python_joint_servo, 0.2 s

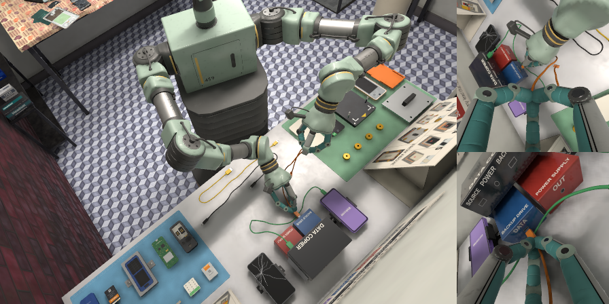R joints 92 -1 -127 102 46 -85 -51, 574 85 832, 81 20 -55, -43 -42 -80, 0, tips 0 -3 148, 6 6 149, -6 5 149. L joints 101 54 -86 121 117 -82 104, 480 158 1022, 31 -40 -86, -94 -25 -22, 0, tips 0 7 133, 7 -4 133, -7 -4 134. Torso joints 310. Base. Camera 871 -105 1873, -49 4 -87, 30 95 -12
right.servo_j([1.614, -0.019, -2.216, 1.784, 0.807, -1.481, -0.890])
right.gripper.move(0.000)
right.move_thumb(0.000, -0.003, 0.148)
right.move_index(0.006, 0.006, 0.149)
right.move_middle(-0.006, 0.005, 0.149)
left.servo_j([1.768, 0.942, -1.494, 2.116, 2.049, -1.427, 1.824])
left.gripper.move(0.000)
left.move_thumb(0.000, 0.007, 0.133)
left.move_index(0.007, -0.004, 0.133)
left.move_middle(-0.007, -0.004, 0.134)
torso.move(0.310)
base.move(0.000, 0.000, 0.000)

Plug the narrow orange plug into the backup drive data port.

right.servo_j([1.615, -0.023, -2.217, 1.762, 0.799, -1.454, -0.908])
right.gripper.move(0.029)
right.move_thumb(0.000, 0.019, 0.134)
right.move_index(-0.020, -0.012, 0.127)
right.move_middle(0.022, -0.013, 0.127)
left.servo_j([1.768, 0.942, -1.494, 2.115, 2.049, -1.426, 1.822])
left.gripper.move(0.002)
left.move_thumb(0.000, -0.006, 0.124)
left.move_index(-0.009, 0.006, 0.119)
left.move_middle(0.009, 0.005, 0.119)
